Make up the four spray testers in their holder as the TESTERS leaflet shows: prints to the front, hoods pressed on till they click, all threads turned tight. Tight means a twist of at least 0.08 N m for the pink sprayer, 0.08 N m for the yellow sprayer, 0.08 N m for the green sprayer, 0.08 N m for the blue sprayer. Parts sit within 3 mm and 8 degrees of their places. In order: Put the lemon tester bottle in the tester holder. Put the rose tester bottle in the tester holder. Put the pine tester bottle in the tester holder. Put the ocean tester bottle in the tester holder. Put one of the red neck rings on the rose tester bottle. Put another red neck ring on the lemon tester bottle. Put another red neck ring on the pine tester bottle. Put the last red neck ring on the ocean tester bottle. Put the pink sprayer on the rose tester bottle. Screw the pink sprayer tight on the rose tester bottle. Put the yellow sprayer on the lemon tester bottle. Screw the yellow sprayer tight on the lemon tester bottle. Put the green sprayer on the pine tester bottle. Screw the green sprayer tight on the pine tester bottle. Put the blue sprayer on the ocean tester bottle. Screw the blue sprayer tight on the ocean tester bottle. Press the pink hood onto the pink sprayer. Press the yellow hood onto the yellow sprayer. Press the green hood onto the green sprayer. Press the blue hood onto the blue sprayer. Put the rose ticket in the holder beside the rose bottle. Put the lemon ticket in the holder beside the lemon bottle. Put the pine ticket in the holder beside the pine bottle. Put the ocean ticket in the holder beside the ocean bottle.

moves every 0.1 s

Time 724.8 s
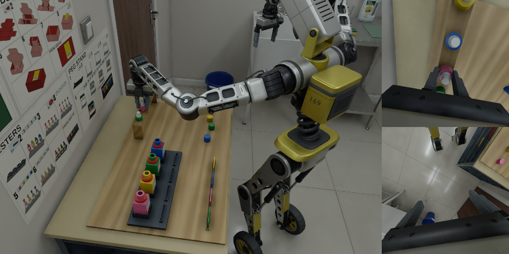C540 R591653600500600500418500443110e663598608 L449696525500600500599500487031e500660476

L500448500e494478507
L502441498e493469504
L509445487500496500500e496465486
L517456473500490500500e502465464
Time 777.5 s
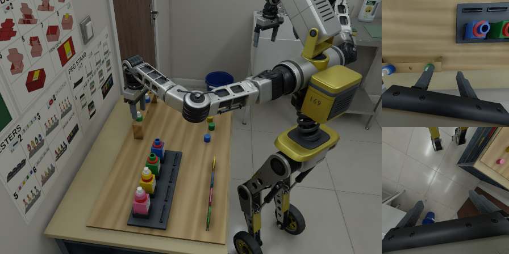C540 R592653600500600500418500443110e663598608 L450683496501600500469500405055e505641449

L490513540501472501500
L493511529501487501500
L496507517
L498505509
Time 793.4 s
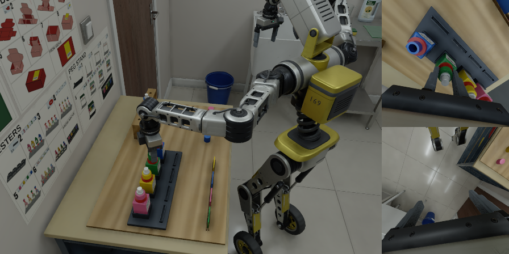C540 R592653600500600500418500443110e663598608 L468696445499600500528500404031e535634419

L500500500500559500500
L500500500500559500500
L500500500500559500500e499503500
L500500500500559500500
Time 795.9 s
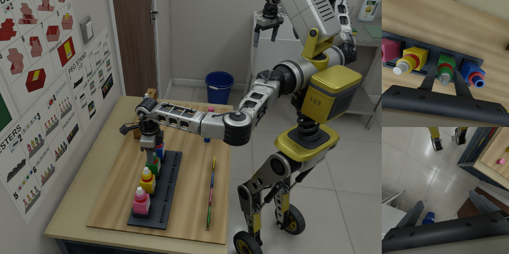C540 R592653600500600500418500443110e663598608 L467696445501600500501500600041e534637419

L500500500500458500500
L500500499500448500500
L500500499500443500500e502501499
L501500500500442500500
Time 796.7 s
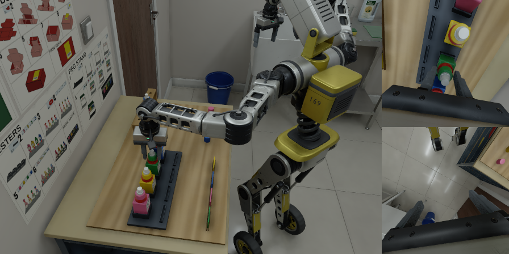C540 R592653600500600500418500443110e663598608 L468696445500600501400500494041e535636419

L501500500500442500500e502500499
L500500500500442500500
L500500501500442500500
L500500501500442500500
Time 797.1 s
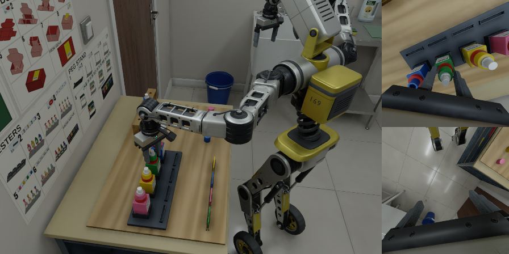C540 R592653600500600500418500443110e663598608 L468696445499600500440500420041e535635419

L500500501501442500500e500500500
L500500500501443500500
L500500500500443500500
L500500500500442500500e500499500
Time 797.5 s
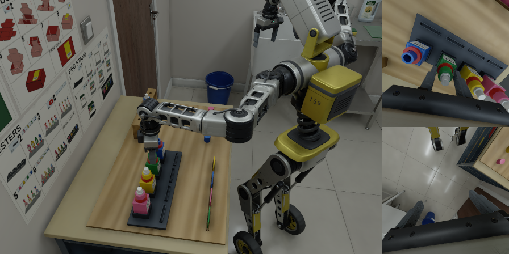C540 R592653600500600500418500443110e663598608 L468696445499600500522500403041e535634419

L500500501500442500500
L499500500500442500500
L499500500500442500500e498500501
L500500500500442500500
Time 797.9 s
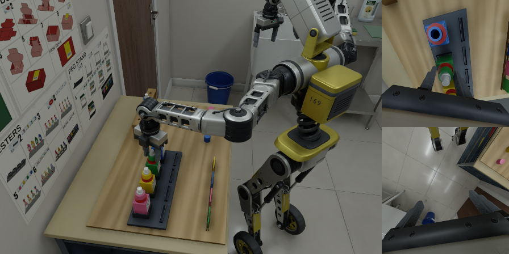C540 R592653600500600500418500443110e663597608 L468696445500600499589500455041e535634419

L500500500500443500500
L500500500500443500500
L500500500500442500500e500501500
L499500500500444500500
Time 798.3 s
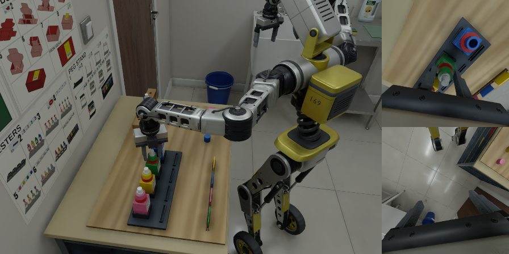C540 R592653600500600500418500443110e663598608 L468696445500600499592500538041e534633419

L499500500500456500500
L500500500500470500485
L500500500500484500500
hold
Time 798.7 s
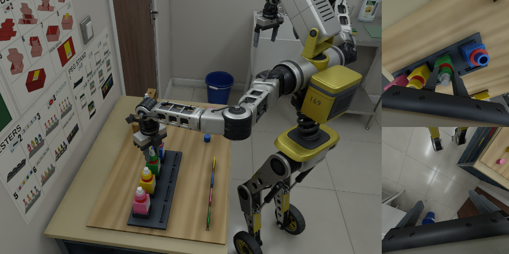C540 R592653600500600500418500443110e663598608 L467696445501600500571500570031e534633420

hold
hold
L500500500500500501492
hold
L500500500500500500500
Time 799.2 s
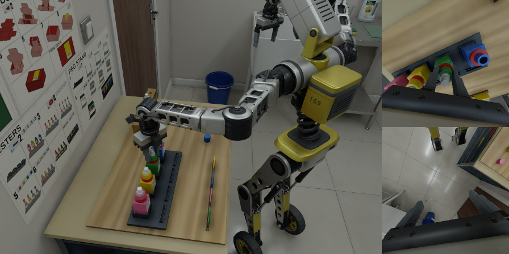C540 R592653600500600500418500443110e663598608 L467696445500600500571500570031e534633419

hold
L500500500500502500500
L500500500500513500500
L500500500500527500500
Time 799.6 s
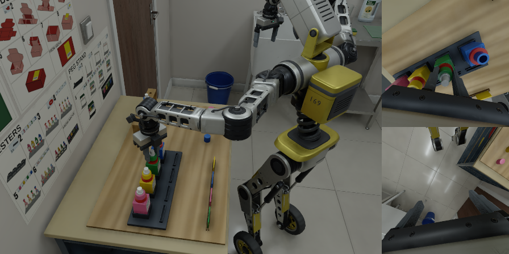C540 R592653600500600500418500443110e663598608 L467696445500600500577500564031e534633420

L500500500500541500500
L500500500500551500500e501505499
L501500500500555500500
L501500500500555500500
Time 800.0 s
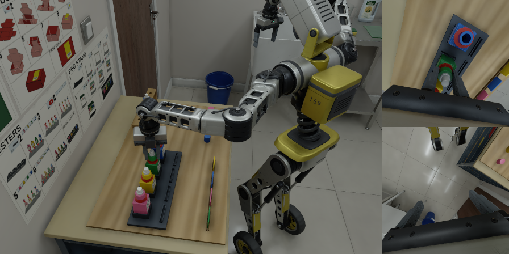C540 R592653600500600500418500443110e663598608 L468696445500600499600500499031e534634419

L500500500500555500500
L500500500500555500500
L500500499500556500500e501504499
L500500499501556500500
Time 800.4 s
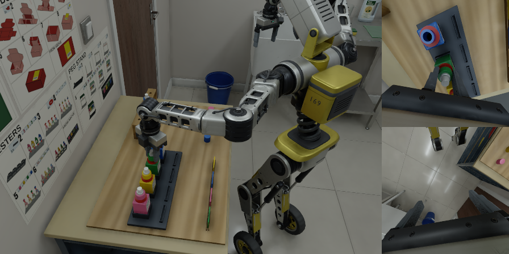C540 R592653600500600500418500443110e663598608 L468696445500600499566500425031e535634419

L500500500500555500500
L500500500500555500500
L499500500500556500500e502504499
L499500500500556500500
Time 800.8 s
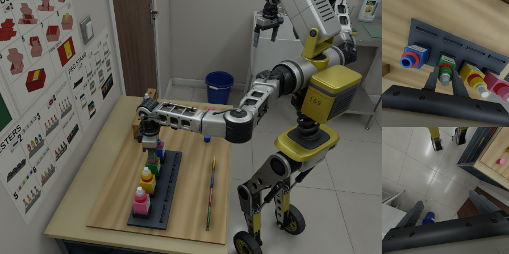C540 R592653600500600500418500443110e663598608 L468696445500600500489500401031e535635419

L500500500500555500500
L500500500500555500500
L500500500500556500500
L500500500500556500500e499504500
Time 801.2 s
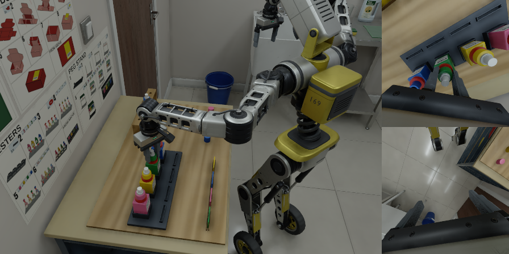C540 R592653600500600500418500443110e663598608 L468696445500600500419500441031e535635419

L500500500500555500500
L499500500501555500500
L500500500500556500500
L500500501500556500500e500502500
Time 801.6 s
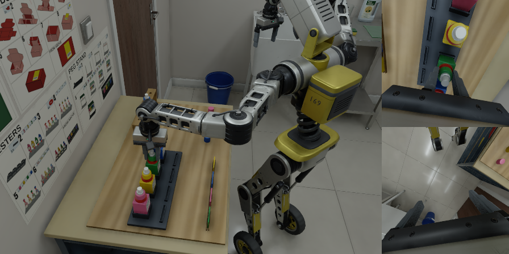C540 R592653600500600500418500443110e663598608 L468697445500600500402500521031e535636419

L500500500500555500500
L500500500500555500500
L500500501500556500500e499504500
L500500501500554500500
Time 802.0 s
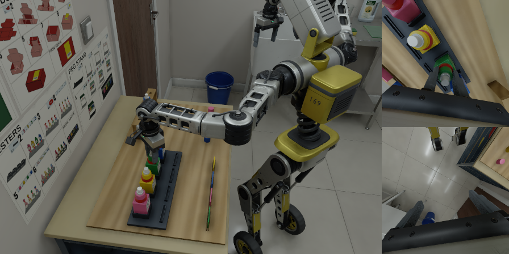C540 R592653600500600500418500443110e663597608 L468697445500600500449500586032e535637419

L499500500500544500500
L500500500500532500500
L500500501500517500500
L500500500500506500500
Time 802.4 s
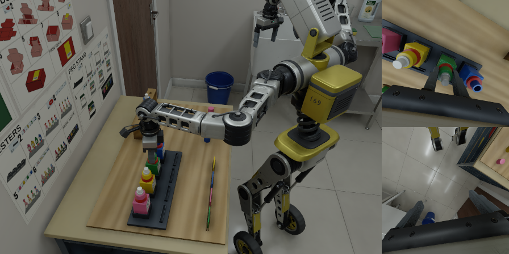C540 R592653600500600500418500443110e663597608 L468697445500600500494500600032e535637419

hold
hold
L500500500500506500500
L500500500500511500500
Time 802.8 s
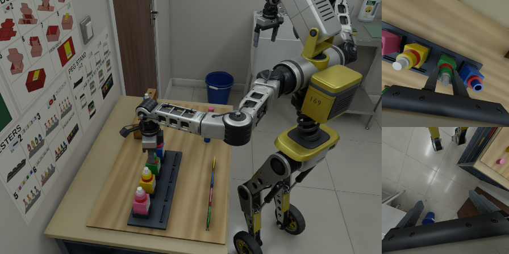C540 R592653600500600500418500443110e663597608 L467697445500600500498500600031e534637419

L500500500500509500500
hold
hold
L500500500500506500504
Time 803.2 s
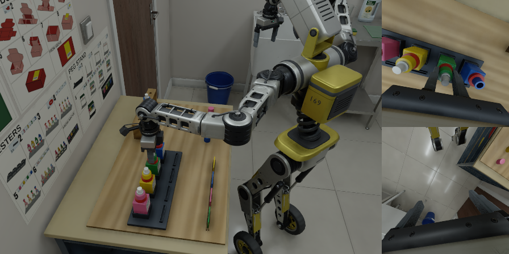C540 R592653600500600500418500443110e663597608 L467697445500600500505500600031e534637419

L500500501500511500500
L500500500500509500500
hold
hold
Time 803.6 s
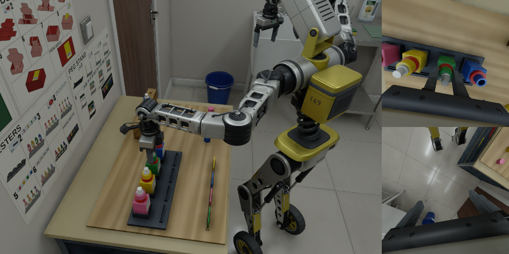C540 R592653600500600500418500443110e663597608 L467697445500600500515500599031e534637419

hold
hold
L500500500500501500521
hold
hold
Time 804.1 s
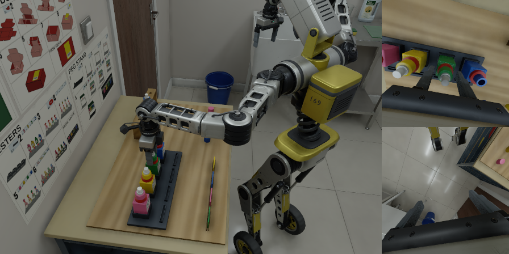C540 R592653600500600500418500443110e663597608 L467697445500600500515500599052e534637419

hold
L500492501
L500477501
L499465507500491500500
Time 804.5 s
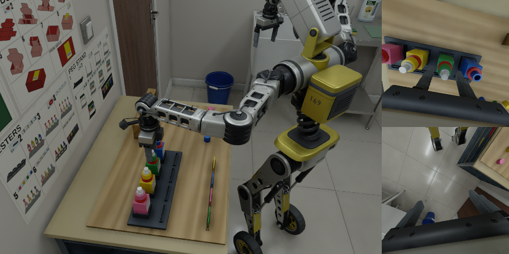C540 R592653600500600500418500443110e663597608 L467690445500600500514500599052e534636419

L496458519500475500500e488498507
L493462534500462500500e480500512
L491473546500456500500e472500518
L490484553500453499500e469502522
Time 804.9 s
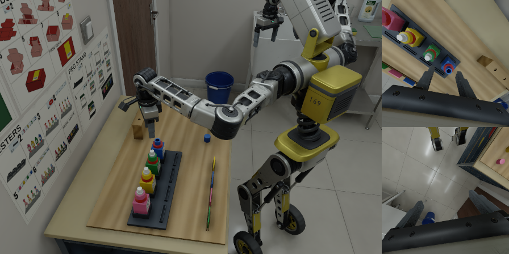C540 R592653600500600500418500443110e663598608 L465676462500600500458500591052e527636424

L489492556500452499500
L488497558500452500503
L489502558500452500500
L489504558500453500500
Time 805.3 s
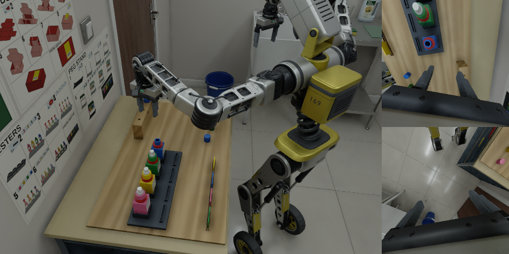C540 R592653600500600500418500443110e663598608 L461675487501600500409501541055e513637437

L489506557500453500500
L489508557500452501500
L489510556500452501500
L489511556500452500500e480505544
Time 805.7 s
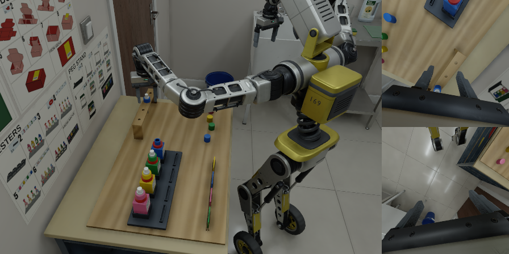C540 R592653600500600500418500443110e663598608 L457679512500600500404500471055e502641456

L489513555500452500500
L489514554500457501500
L490516552500466500500
L492514543500478500500
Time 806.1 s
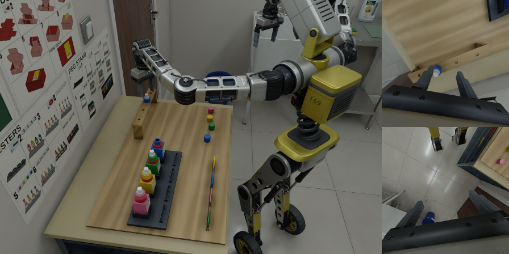C540 R592653600500600500418500443110e663598608 L453685535501600499435500424055e497643478

L494512530
L496508517501498501500
L498506508
L499503503
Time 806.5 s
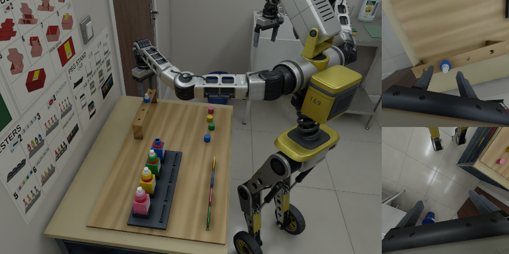C540 R592653600500600500418500443110e663598608 L452688542500600500439500421055e497645487

hold
hold
L500500500
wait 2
L499514500
L498528500
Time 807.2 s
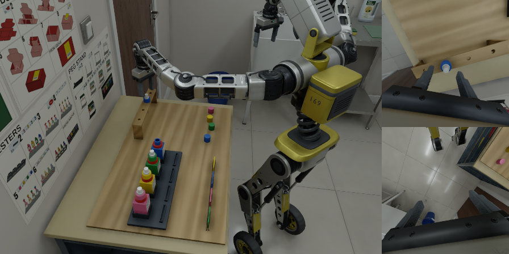C540 R592653600500600500418500443110e663598608 L452691542500600500439500421055e497646487

L498530500
L500522500
L501512500
hold
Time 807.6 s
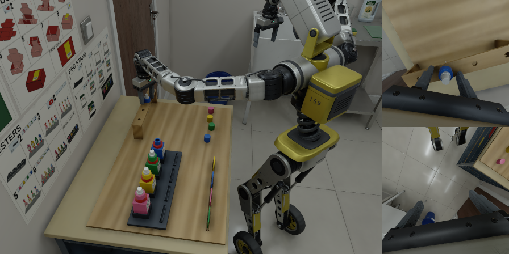C540 R592653600500600500418500443110e663598608 L451700542500600500439500421055e498649487

hold
L500500500500500500469
hold
hold
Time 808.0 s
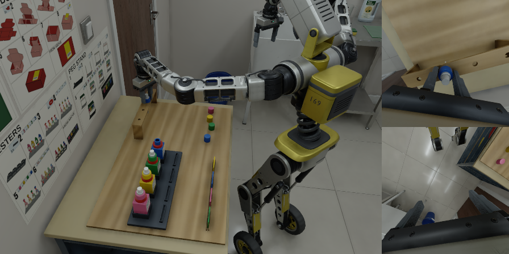C540 R592653600500600500418500443110e663598608 L451701542500600500439500421031e498649487

hold
hold
hold
L499484500500500500490
L499467500
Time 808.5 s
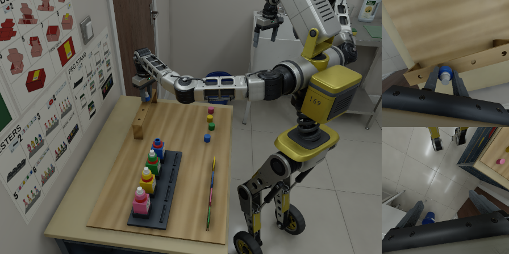C540 R591653600500600500418500443110e663598608 L451696542500600500439500421031e498649487

L500452500e498479504
L501445499500498500500e498475505
L503447490499485500500
L506457480499471500500
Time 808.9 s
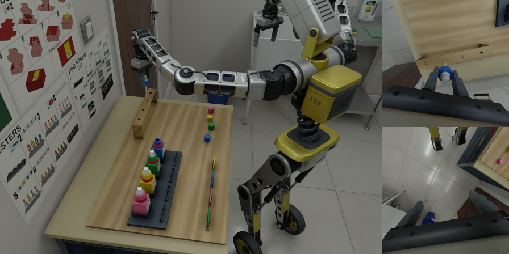C540 R592653601500600500418500443110e663597608 L452674539500600500452500412031e497640488

L508471469500460500500
L510483462500455500500
L512491458500453500500
L512494457500452500500
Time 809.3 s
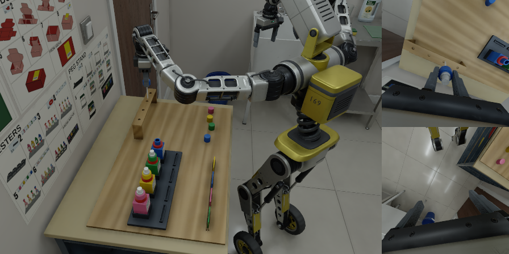C540 R592653600500600500418500443110e663598608 L456667523499600500517500401031e498639473

L513498456500451499500
L513500456500451499500
L512501457500452500500
L512502457500452500500
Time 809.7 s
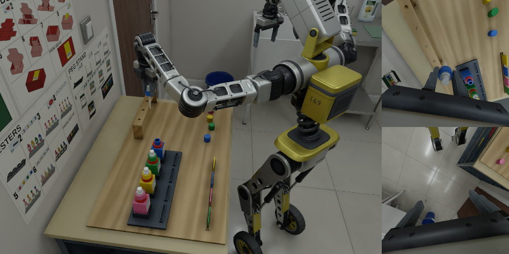C540 R592653600500600500418500443110e663598608 L461667503500600500578500438031e503639455

L512504457500452500500
L512505457500452500500
L512505457500452500500e524497465
L512506457500453500500
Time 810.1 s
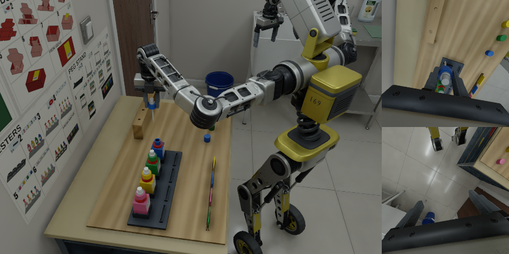C540 R592653600500600500418500443110e663598608 L466669484500600500600500506031e513637438

L512507458501459500500
L512507460500467499500
L510506467500481500500e523491481
L507505475500494500500e519490486
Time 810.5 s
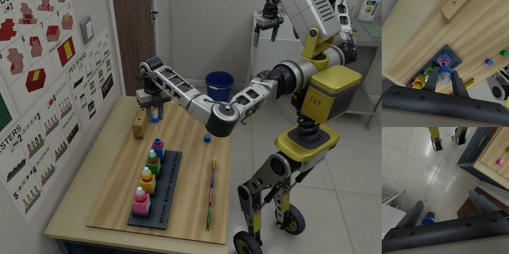C540 R592653600500600500418500443110e663597608 L470672468500600500590500544031e524635426

L504505486e511490493
L501505496e504493498
hold
hold
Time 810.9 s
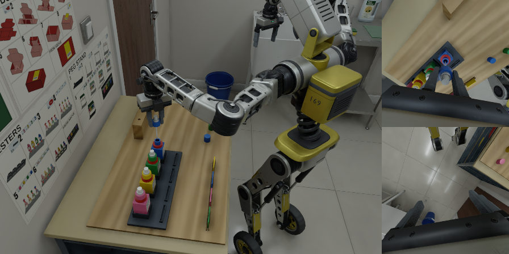C540 R592653600500600500418500443110e663597608 L470673466500600500590500544031e527632424

hold
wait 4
L500511499
L501522499
L501526499
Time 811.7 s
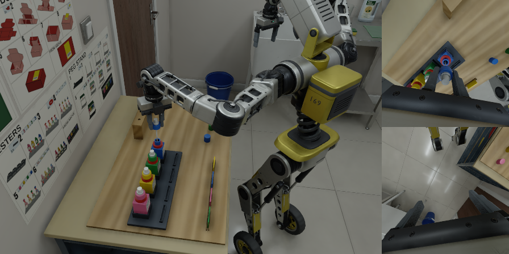C540 R592653600500600500418500443110e663597608 L470678466500600500590500544031e528632423

L500524500500499500500
L500517500
L500508500
L500503500
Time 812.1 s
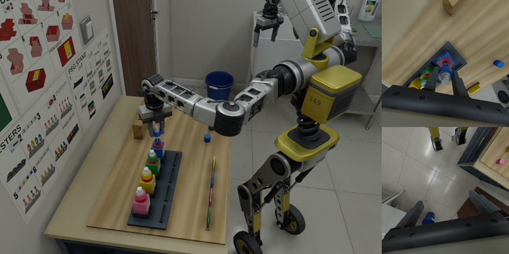C540 R592653600500600500418500443110e663597608 L470685466500600500589500545031e529632423

hold
hold
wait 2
L500503500
L500507500
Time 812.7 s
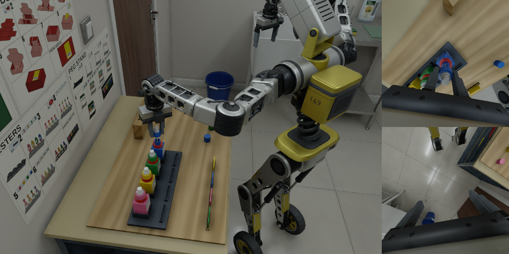C540 R592653600500600500418500443110e663597608 L470686466500600500589500545031e529632423

L500511500
L500513500
L500512500
L501509500
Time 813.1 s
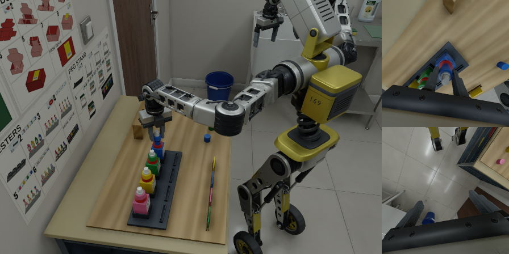C540 R592653600500600500418500443110e663597608 L470691466500600500589500545031e528632423

L500506500
L500505500
hold
hold
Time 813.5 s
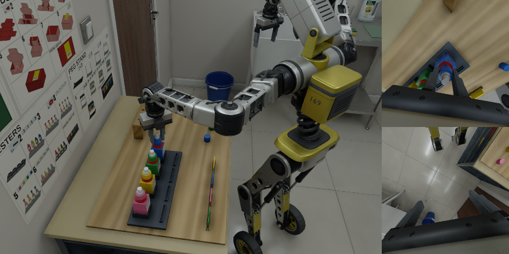C540 R592653600500600500418500443110e663597608 L470693466500600500589500545031e528632423

hold
L500502500
L500505500500503500500
L500504500500514500500
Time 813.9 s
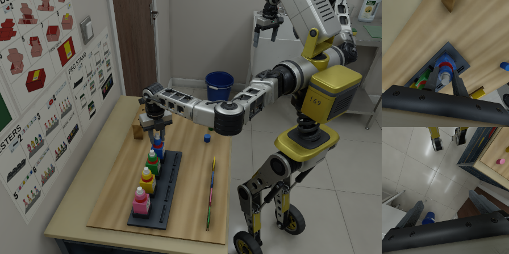C540 R592653600500600500418500443110e663597608 L470694466500600500591500541031e528632423

L500501500500527500500
L500501500500541500500e501503499
L500501500500552500500
L500501500500556500500
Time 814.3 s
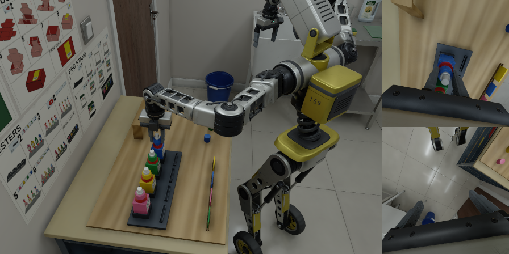C540 R592653600500600500418500443110e663598608 L470695466500600500597500476031e528633423

L500501500500557500500
L500501500500557500500e501503499
L500501500499557500500
L500501499499558500500
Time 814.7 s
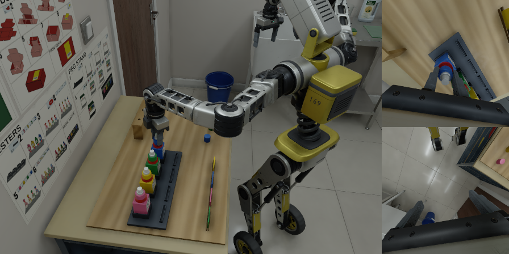C540 R592653600500600500418500443110e663598608 L471695466500600500546500411031e528633423

L500501499500558500500
L500501499500557500500e501502499
L500501499499557500500
L500501500499557500500
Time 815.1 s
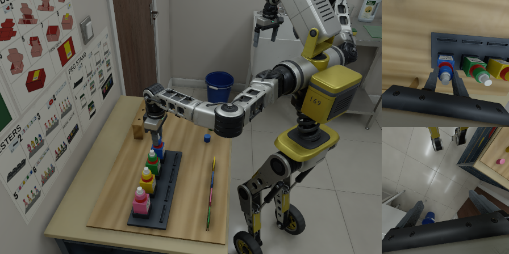C540 R592653600500600500418500443110e663597608 L471695466500600500462500407031e529633423

L500501499499557500500e501503499
L500501499500557500500
L500501499500557500500
L500501499499557500500
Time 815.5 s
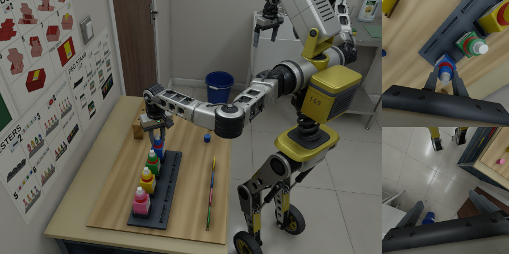C540 R592653600500600500418500443110e663598608 L471695466500600501405500468031e529634423

L500501500499557500500e498503501
L499501500499558500500
L499501499500558500500
L500501499500557500500
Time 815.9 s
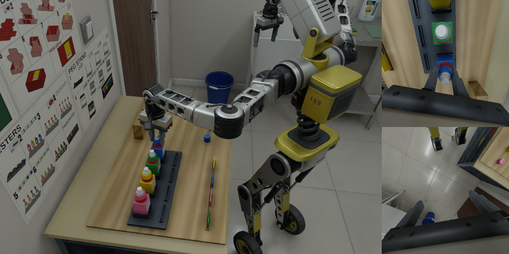C540 R592653600500600500418500443110e663597608 L470695466500600500414500551031e528634423

L500501500500557500500e501503499
L500501500500557500500
L500501500500557500500
L500501500500557500500
